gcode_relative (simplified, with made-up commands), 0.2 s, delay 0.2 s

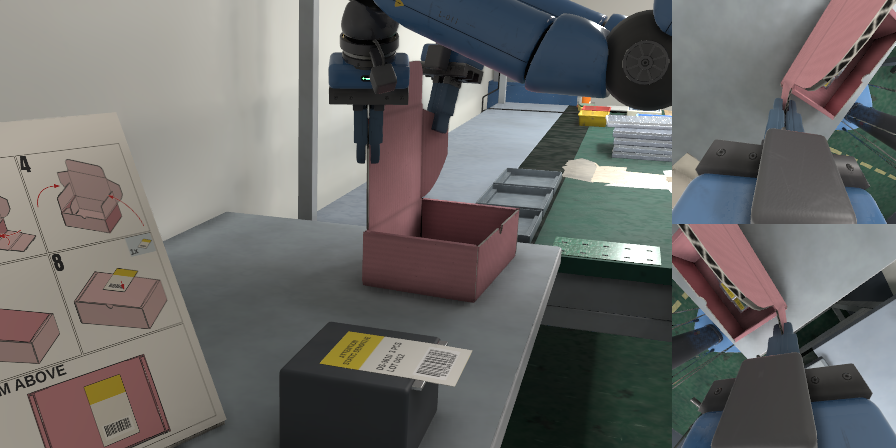R 566 -142 191, 10 29 -95, 93 -37 -2, 2. L 563 140 189, 11 -28 -95, -92 -40 1, 6. Base. Camera 158 1086 358, 41 -87 -25, -90 -43 2

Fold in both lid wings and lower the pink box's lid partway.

T1 G91 G1 X-5.4 Y4.3 Z-0.4 A-0.2 B0.3 C-10.4 S3.2
T2 G91 G1 X-4.4 Y-4.1 Z0.1 A0.2 B-0.1 C10.6 S3.9
